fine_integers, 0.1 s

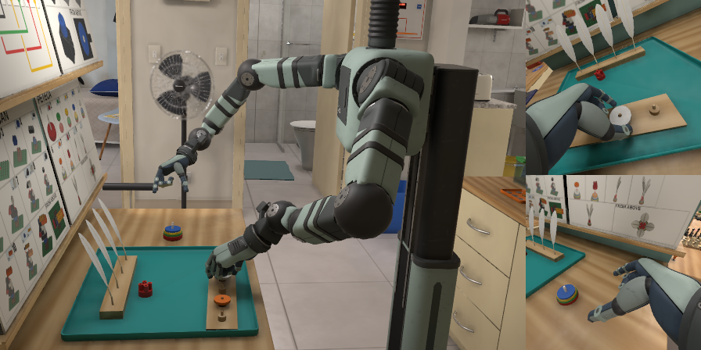R 568 -221 903, -15 69 -71, 98 21 -1, 52, tips 13 -5 105, 13 84 105, 5 37 62, -8 34 55. L 392 158 832, 18 -41 -90, -92 -39 0, 27, tips 13 -12 104, 13 -67 105, 6 -37 62, -8 -34 55. Base. Camera 325 1257 1364, -1 -96 -27, -100 0 4
56842,-22115,90311,-15495,-19063,-6261,5222,1256,-454,10470,1254,8364,10516,550,3693,6188,-812,3377,5501,39170,15801,83157,23669,-15647,5581,2698,1327,-1204,10446,1290,-6671,10498,554,-3653,6187,-824,-3360,5515,0,0,0

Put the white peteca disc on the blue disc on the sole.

56818,-22083,90348,-15485,-19058,-6274,5243,1266,-525,10469,1260,8358,10520,551,3704,6158,-814,3361,5473,39190,15745,82920,23668,-15640,5595,2512,1325,-1191,10464,1292,-6611,10595,556,-3654,6198,-823,-3359,5631,0,4,2
